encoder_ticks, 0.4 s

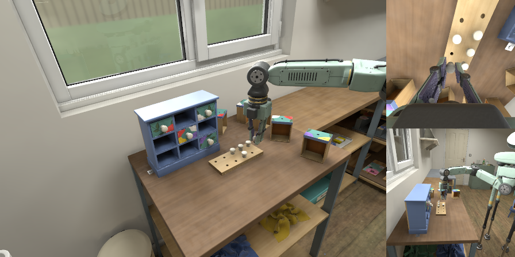R joints 95 106 -93 86 106 -88 -73, 584 -438 83, 0 0 -100, 90 -44 1, 19. Torso joints 571. Base. Camera 562 281 528, 31 -82 -48, -95 -30 -10
3126,3256,995,3030,3256,1043,1216,19,571,0,0,2048

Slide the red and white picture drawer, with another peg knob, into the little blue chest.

3168,3275,1036,2915,3269,969,1076,0,571,0,0,2048
